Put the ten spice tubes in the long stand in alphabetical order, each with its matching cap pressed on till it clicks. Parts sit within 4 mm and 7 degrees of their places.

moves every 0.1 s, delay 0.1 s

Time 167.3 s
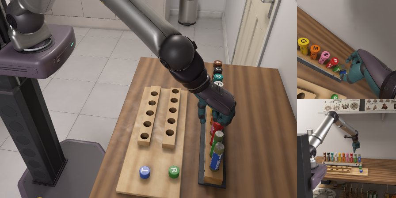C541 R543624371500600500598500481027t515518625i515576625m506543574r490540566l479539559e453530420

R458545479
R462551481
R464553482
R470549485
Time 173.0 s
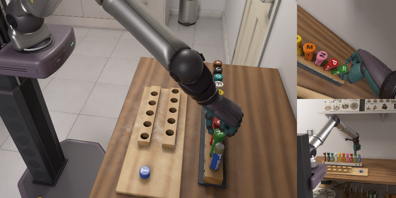C541 R551630369500600500598500481024t515519625i515573626m506544569r490541561l479540556e460538419

R520498495i500500499m500500504r500500502
R513503497r500500502
R503509499r500500502l501500501
R498514501
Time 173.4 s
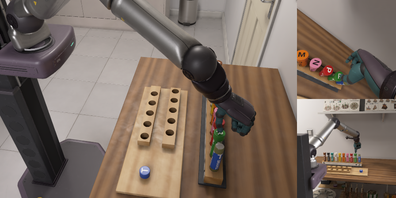C541 R557628368499600500598501481028t515517625i515576625m506544574r490541564l478539559e464543419

R497517501r500499501
R496521502
R497521501
Rt500501500
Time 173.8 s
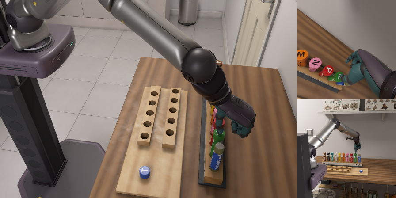C541 R557630368500600500598500481028t515517624i515576625m506544574r490540566l479539559e464544419

hold
R497520501
hold
hold
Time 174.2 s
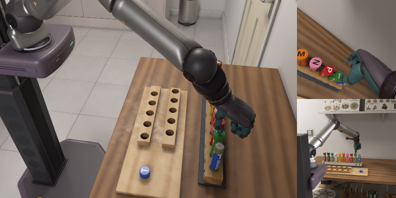C541 R557630368499600500598501480027t515518623i515576625m506544574r490540566l479539559e465545419

R499506500t500500501
R498493499t500500502
R489484497
R474478494
R455477491
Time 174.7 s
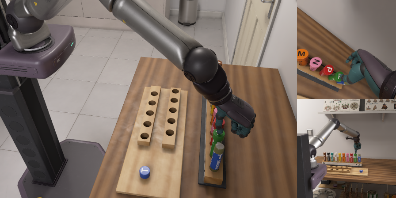C541 R556629368498600500598502481027t515518625i515576625m506544574r490540566l479539559e464543419

R440485489t500500499
R434499488e461467490
R432510489e461474487
R435523491e464483482
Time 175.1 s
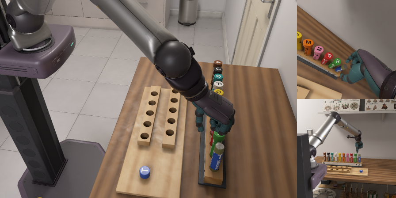C541 R540624364500600500598500481027t515518625i515576625m506544574r490540566l479539559e452531417

R438532492e466492476
R442540494e468500471
R445544494e467506467
R447546495e466512464
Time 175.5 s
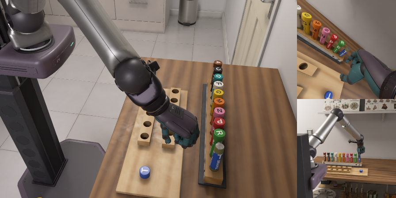C541 R519633361500600500598500481027t515518624i515576625m506544574r490540566l479539559e440526409

R450547495e465517462
R458542497e468519465
R469534498e474518471
R482521499e484513482
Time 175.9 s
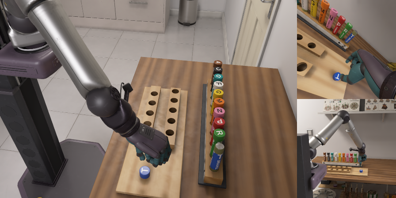C541 R502649359500600500598500481027t515518624i515576625m506544574r490540566l479539559e428531397

Re493507491
hold
hold
hold
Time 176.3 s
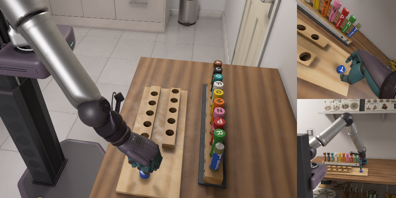C541 R498654358500600500598500481027t515518624i515576625m506544574r490540566l479539559e424534392

R499512501t500505500i500496500
R499523501
R499525501i500496500
R499516501t500504500i500496500
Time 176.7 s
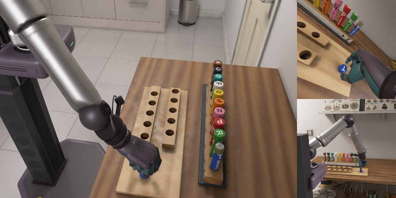C541 R498659358500600500598500481022t515522624i515573625m506544574r490540566l479539559e424537390

R499506501i500496500
Rt500504500i500496500
Rt500504500i500496500
Rt500504500i500496500
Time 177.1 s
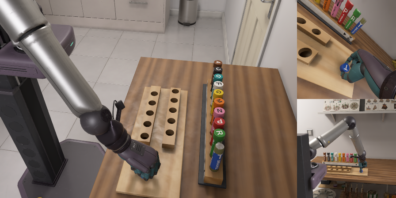C541 R498662358500600500598500481017t515525624i515569625m506544574r490540566l479539559e423540388

Rt500502499m500500499
Rt500503499i500496499m500500497r500501498l500500498
Rt500505499i500494499r500500497
Rm500500497l500500497
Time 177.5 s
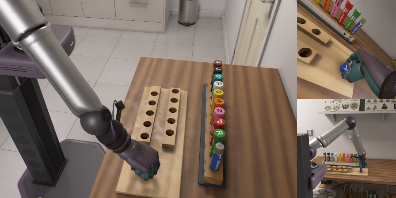C541 R498662358500600500598500481016t515525624i515568625m506544572r490540565l479539558e423540388

R499493501i501495499m500500497r500500497
R499482501
R504470501r500501498l500501499
R512462501e516473527
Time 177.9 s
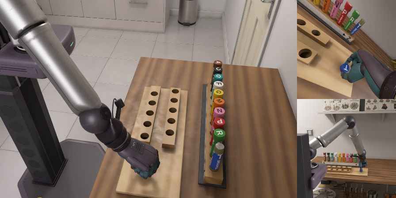C541 R498659358500600500598500481016t515525624i515568625m506544569r490540561l479539556e423539389

R522458501e525474532
R532455501e530477536
R539453501e532482536
R542453502e532487534
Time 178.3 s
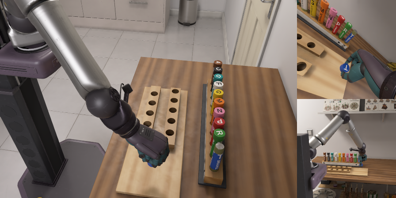C541 R505645358500600500598500481016t515525624i515568625m506544569r490541561l478540555e430530398

R544454502e531491531
R546456502e530496528
R549461501e530503523
R552466501e531510519
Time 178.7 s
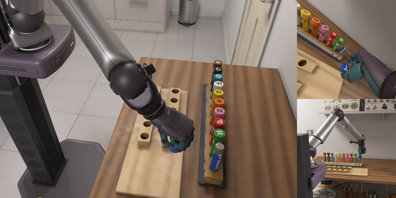C541 R521630359500600500598500481016t515525624i515568625m506544569r490541561l478540555e440527409

R555476501e534518513
R557489501e536528508
R551503502e534532502
R539513501e526531500
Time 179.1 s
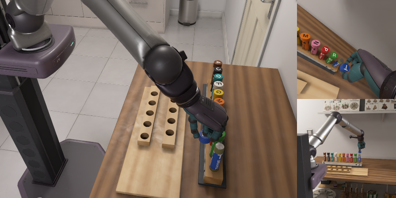C541 R539623359499600500598501481016t515525624i515568625m506544569r490541561l478540555e451532414

R524514501
R511510501
Rt502505499i500496499m500500499
hold
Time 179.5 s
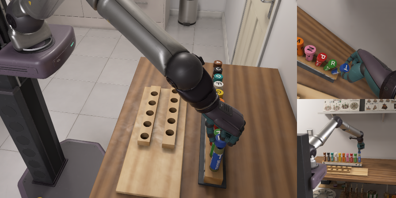C541 R548627359499600500598501481016t515525624i515568625m506544569r490541561l478540555e459540414

hold
R498503500
R498507499
R498511499
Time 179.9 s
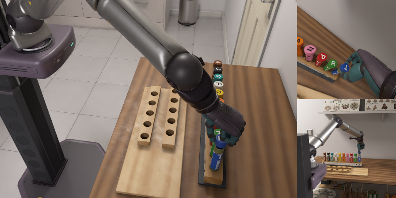C541 R548628359500600500598500481015t516526624i515568625m506544568r490541561l478540555e459540414

R499512500
R499512500
R499511501t499505499
R499508501
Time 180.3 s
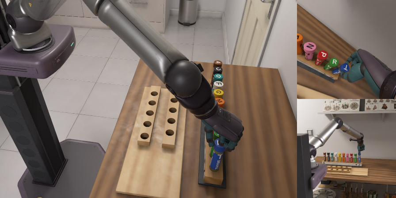C541 R548632359500600500598500481015t516526624i515568625m506544568r490541561l478540555e459542413

hold
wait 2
R499498500t500504499i500496499
R499497500t500501500i500499500
R499495500t500499500i500501500
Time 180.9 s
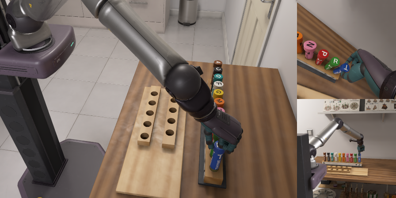C541 R548634359500600500598500481015t515526624i515568625m506544568r490541561l478540555e459543412

R499493501t500497500i500503500
R501487501t500495500i500505500
R505482500t500493500i500507500m500500502r500500502l500500502
R515483497i500505500m500500505r500499503l501499503
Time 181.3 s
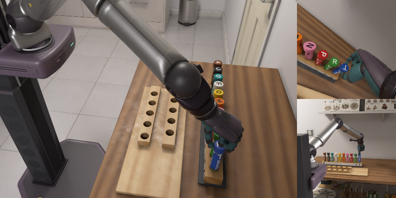C541 R548632359500600500598500481020t515523624i515571625m506544568r490541561l478540555e459542413

R523489494
R520498495m500500504r500500502l501499502
R513503497500500499500r500500502
R503509500r500500502l500500501
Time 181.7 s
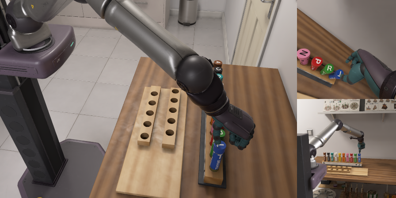C541 R554628357500600500598500481027t515518624i515576625m506544573r490540564l479539558e462547413

R498514501
R497517502
R497521502
R498521502
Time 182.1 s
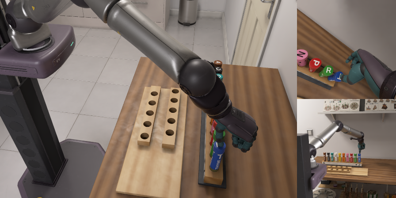C541 R555630357501600500598499481028t514517624i515576625m506544574r490540566l479539559e463549412

Rt501500501
hold
Rt502499501
hold
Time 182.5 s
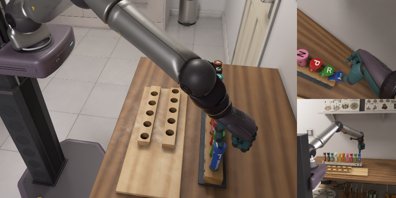C541 R555630357500600500598500481027t514518624i515576625m506544574r490540566l479539559e464550412

Rt502499502
R498513500t502488502i500509500
R499500500t502486501
R494489500t502486500
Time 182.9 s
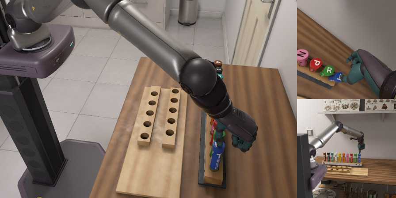C541 R555630357499600500598501481033t515514625i515581626m506544574r490540566l479539559e464550412

R483480502t501488500
R467471505t500496500
R452470510t499503500
R442475513t499506500e463447512
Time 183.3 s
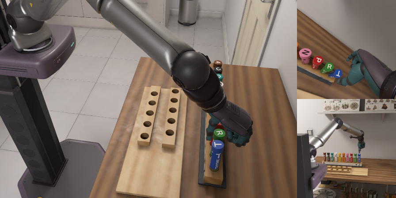C541 R549624358500600500598500481047t516502625i515585625m506544574r490540566l479539559e460543413

R438478513
R437482514
R437485513
R442490513
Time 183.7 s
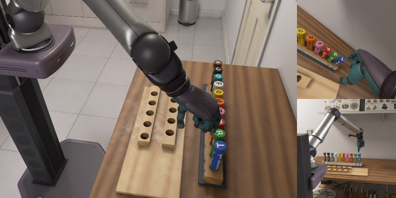C541 R529617362501600500598499481042t515507625i515585625m506544574r490540566l479539559e446525417

R451495511
R466498508
R481500504
hold
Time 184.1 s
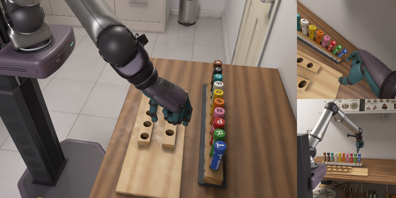C541 R514615365501600500598499481042t515508625i515585625m506544574r490540566l479539559e434516420

hold
R499499501
hold
hold
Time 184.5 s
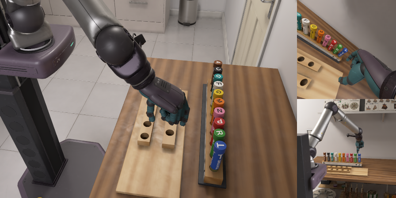C541 R513615365501600500598499481042t515508625i515585625m506544574r490540566l479539559e433515420

hold
hold
hold
hold
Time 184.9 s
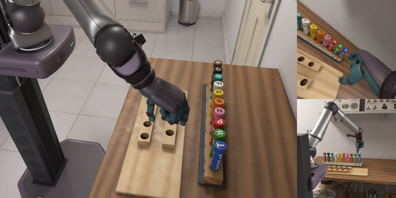C541 R513615365501600500598499481042t515508625i515585625m506544574r490540566l479539559e433515420

hold
hold
hold
hold
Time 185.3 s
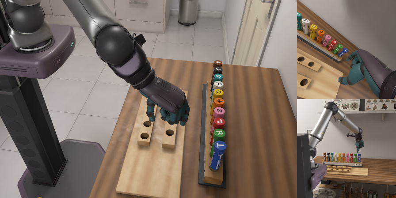C541 R513615365501600500598499481042t515508625i515585625m506544574r490540566l479539559e433515420

done
